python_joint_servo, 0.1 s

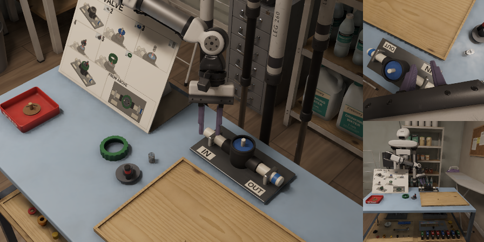R joints 25 106 -101 138 -117 64 81, 563 280 111, 36 30 -88, 66 -75 1, 31. Torso joints 673. Base. Camera 1258 893 1018, -51 -52 -69, -71 70 -1
arm.servo_j([0.444, 1.853, -1.769, 2.407, -2.035, 1.109, 1.412])
arm.gripper.move(0.031)
torso.move(0.673)
base.move(0.000, 0.000, 0.000)

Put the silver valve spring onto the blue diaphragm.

arm.servo_j([0.553, 1.847, -1.818, 2.397, -2.079, 1.082, 1.422])
